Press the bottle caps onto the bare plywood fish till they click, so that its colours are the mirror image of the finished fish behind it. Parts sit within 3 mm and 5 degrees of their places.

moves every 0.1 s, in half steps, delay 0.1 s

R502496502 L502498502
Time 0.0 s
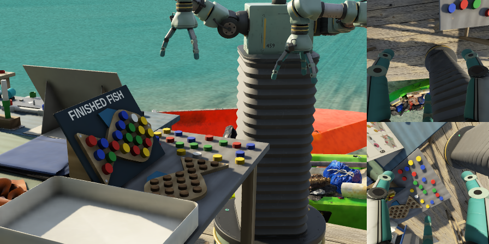C517 R498571696500600500600500500142t500418647i571541647m429541647e469507761 L598591677500600500400500500142t500582647i571459647m429459647e666539691

B503502500
B511509500
R504498502 B521518500
B532527500
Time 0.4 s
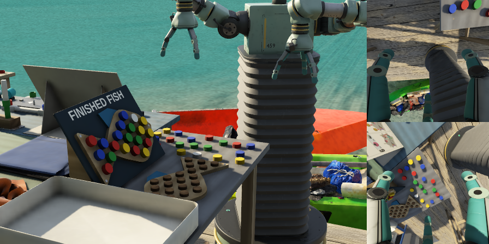C517 R501571692501600499600499499142t500418647i571541647m429541647e473507757 L601590673501600499400501500142t500582647i571459647m429459647e669539687

L513502492 B541534501
B548540501
B551543501
B552543500
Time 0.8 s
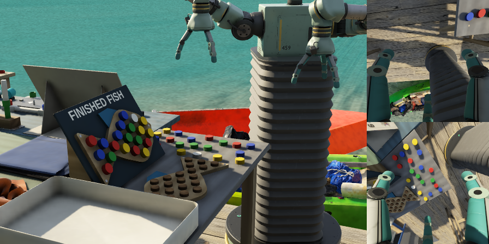C517 R517572673500600500600500500142t500418647i571541647m429541647e488507738 L617591655500600500400500500142t500582647i571459647m429459647e685539669

B550541500
B546537500
B538531501
B529524501
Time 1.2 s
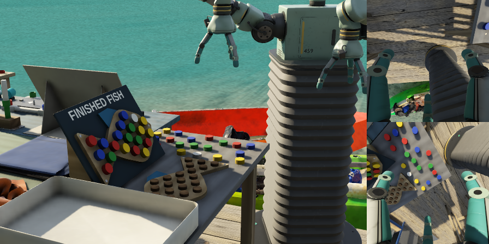C517 R533572653500600500600500500142t500418647i571541647m429541647e502508721 L633591635500600500400500500142t500582647i571459647m429459647e699538651

B519516500
hold
B504502498
B505502495
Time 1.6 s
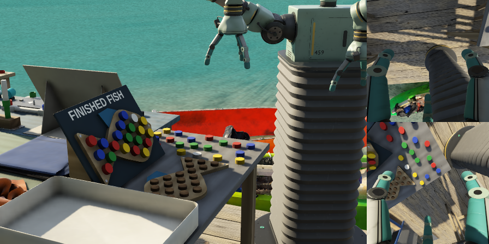C517 R536571650500600500600500500142t500418647i571541647m429541647e506508716 L636591632500600500400500500142t500582647i571459647m429459647e704538646

B511505490
B516508486
B522510482
B527512478
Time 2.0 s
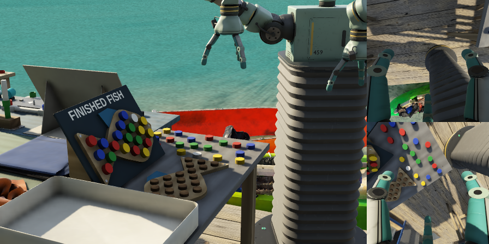C517 R534571648500600500600500496142t500418647i571541647m429541647e509507713 L634591626500600500400500504142t500582647i571459647m429459647e703539638

B531514474
B534516471
B538517467
B542518464
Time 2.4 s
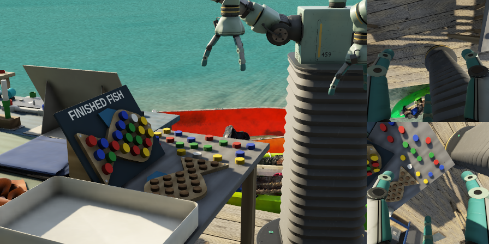C517 R533572643500600500599500488142t500418647i571541647m429541647e512507711 L630590614500600500401500512142t500582647i571459647m429459647e700539619

B546520461
B549521459
B553523457
B555524454
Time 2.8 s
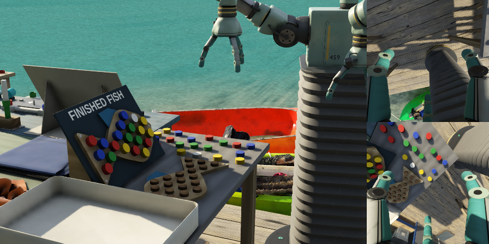C517 R530571636500600500597500477142t500418647i571541647m429541647e517507705 L623591595500600500403500523142t500582647i571459647m429459647e693539594

B557525452
B559525450
B561525449
B562526448
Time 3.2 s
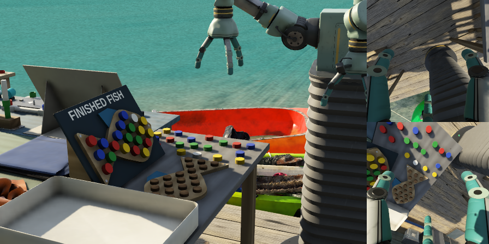C517 R526571628500600500593500464142t500418647i571541647m429541647e522507699 L612590575500600500407500536142t500582647i571459647m429459647e681539564

B563526447
B564527447
B564527447
B563527448
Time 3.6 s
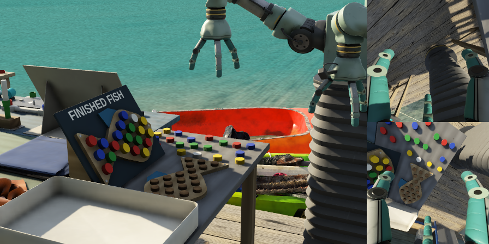C517 R519572620500600500587500451142t500418647i571541647m429541647e526507690 L597591555500600500413500549142t500582647i571459647m429459647e664539533

B562526448
B561525448
B560525449
B558525451
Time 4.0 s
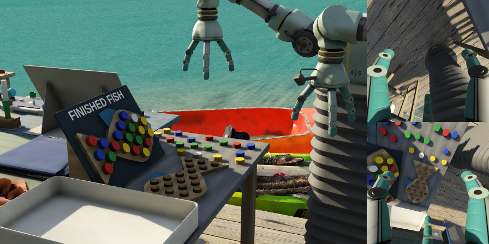C517 R512571614500600500579500439142t500418647i571541647m429541647e529507682 L580591538500600500421500561142t500582647i571459647m429459647e642538507

B556524454
B553523456
B550521458
B547520460
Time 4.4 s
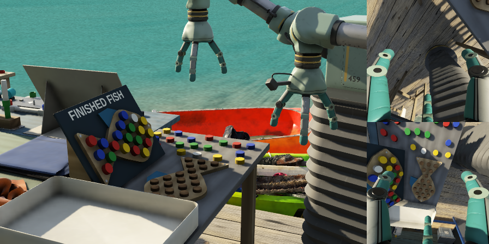C517 R504571608500600500570500428142t500418647i571541647m429541647e531507675 L561591523500600500430500572142t500582647i571459647m429459647e621538486

B544519463
B540518467
B535516470
B531514473
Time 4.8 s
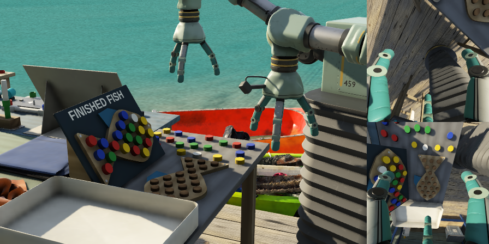C517 R499572605500600500564500423142t500418647i571541647m429541647e532508669 L549591516500600500436500577142t500582647i571459647m429459647e603538473

B527512477
B523510481
B518508485
B513506489
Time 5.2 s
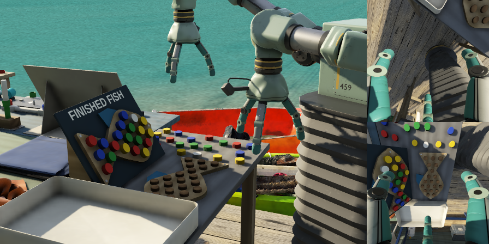C517 R496572604500600500559500419142t500418647i571541647m429541647e532508665 L540591512500600500441500581142t500582647i571459647m429459647e592538465

B508504493
hold
hold
hold
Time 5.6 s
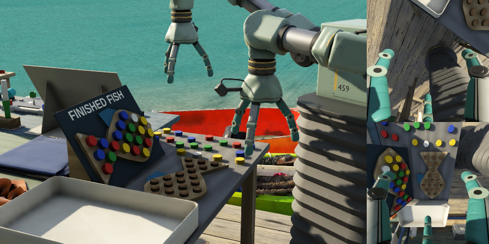C517 R495572603500600500558500419142t500418647i571541647m429541647e532507665 L539591511500600500442500581142t500582647i571459647m429459647e590538464

hold
hold
hold
R504494498 L502494498
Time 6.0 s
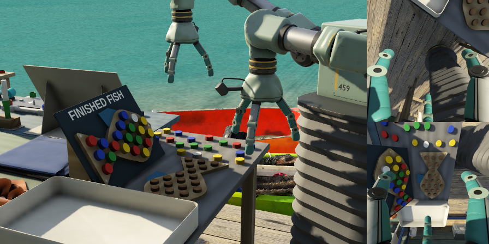C517 R495572603500600500558500419142t500418647i571541647m429541647e531507664 L539591511500600500442500581142t500582647i571459647m429459647e590539464

R504482500e498484496 L504482500e498486502
R504464502e498468496 L504464502e498468502
R504444502e497450494 L504444502e498450502
R504434502e497442494 L504434502e498442502
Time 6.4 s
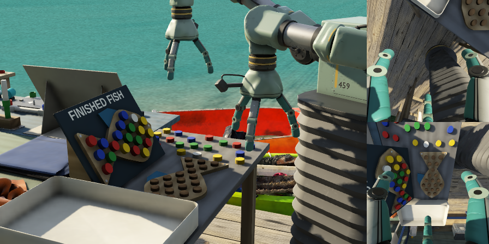C517 R495567603500600500558500419142t500418647i571541647m429541647e532503664 L539586511500600500442500581142t500582647i571459647m429459647e590534464

R504434500e497440494 L504436500e498442502
R504438500e497442494 L504440500e498444502
R504444500e495446494 L502444500e498446502
R504446500e495448494 L502446500e498448502
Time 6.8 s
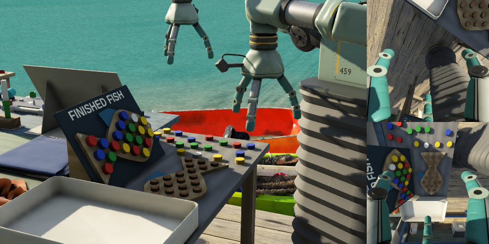C517 R495556603500600500558500419142t500418647i571541647m429541647e532493664 L539575511500600500442500581142t500582647i571459647m429459647e590524464

R504448500e495448494 L502448500e498450502
R504450500e495450494 L504450500e498452500
R504458500e494454497 L504458500e498460500
R504470500e492468497 L504472500e498472500
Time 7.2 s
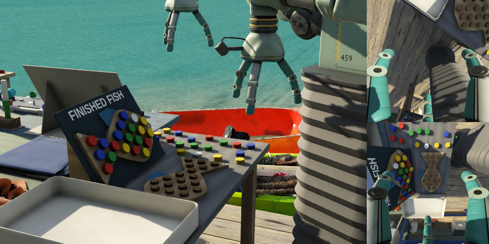C517 R495548603500600500558500419142t500418647i571541647m429541647e532484664 L539566511500600500442500581142t500582647i571459647m429459647e590515464

R504486500e492484497
hold
hold
L504496500
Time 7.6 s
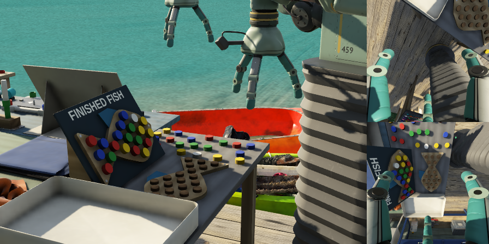C517 R495547603500600500558500419142t500418647i571541647m429541647e531482664 L538566511500600500442500581142t500582647i571459647m429459647e590513464

hold
Rt500502500i499499500m501499500
R505508506t500510500i492495500m508495500
R504526516t500512500i490494500m510494500
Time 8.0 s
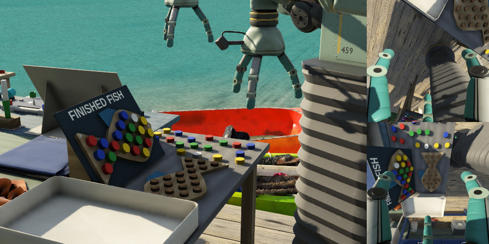C517 R495547603500600500558500419140t500422647i568539647m432539647e532482664 L539565511500600500442500581142t500582647i571459647m429459647e590513464

R503548526500498500500t500510500i491495500m509495500
R502560532t500507499i491495499m509495499
R502568536500498500500t500506500i491495500m509495500
R502570536500498500500t500505500i491495500m509495500
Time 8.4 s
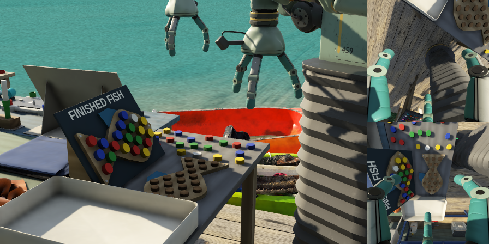C517 R495557608500600500559499419113t500434647i555532647m445532647e531489669 L539565512500600500442500581142t500582647i571459647m429459647e590513464

R504572536t500506500i490494500m510494500
R504572534500496502500t500507500i490494500m510494500
R504572534t500508500i490494500m510494500
R502572536t500508500i490494500m510494500
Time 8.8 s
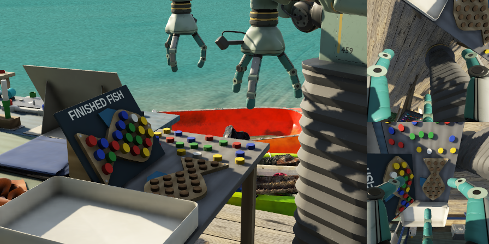C517 R495570614500600499560500420089t500442647i544525647m456525647e531498675 L539565511500600500442500581142t500582647i571459647m429459647e590513464

R502572536500498500500t500508500i490494500m510494500e499560524
R502574536t500508500i496498500m504498500e499564522
R504574536500496500500t500509500i495498500m505498500
R504574536t500512500
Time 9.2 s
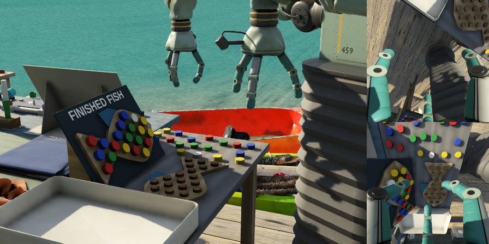C517 R495583621500600499561499421070t500453647i536521647m464521647e531510680 L539565511500600500442500581142t500582647i571459647m429459647e590513464

R504574536t500503500i493496499m507496499
R502574536502498502500t500501500i499499500m501499500
R502574538t500504499i496497499m504497499
R502574538t500513497i488493496m512493496
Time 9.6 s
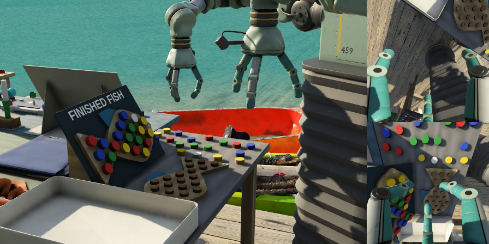C517 R494597627500600500563500422060t500459647i531518647m469518647e533518683 L539565511500600500442500581142t500582647i571459647m429459647e590513464

R504574538500498500500t500503500i502501500m498501500
R504576538i505503501m495503501
R504576538500496500500
R504578538
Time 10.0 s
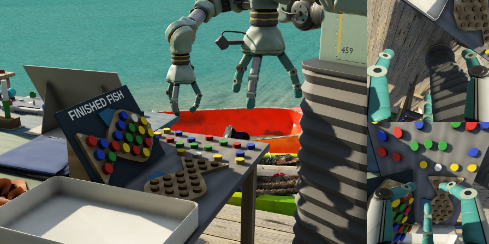C517 R494611633500600500563500423058t500462646i532518646m468518646e533522684 L539565511500600500442500581142t500582647i571459647m429459647e590513464

R504576536
R504576536500498502500
R502578536
R502578536500498502500
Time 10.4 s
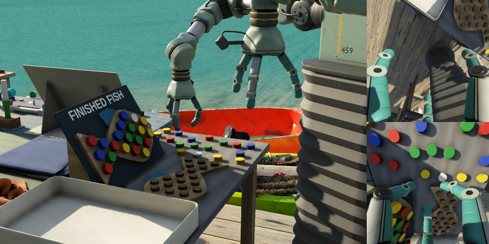C517 R494625639500600500565500424059t500462647i533519646m467519646e533528685 L539565511500600500442500581142t500582647i571459647m429459647e590513464

R504572532500498502500
R503560528
R504538518
R503518510
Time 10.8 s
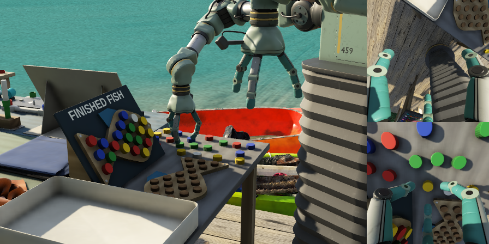C517 R494637644500600500565500424059t500462647i533519646m467519646e534535685 L539565512500600500442500581142t500582647i571459647m429459647e590513464

hold
hold
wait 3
R506494499
R506492499
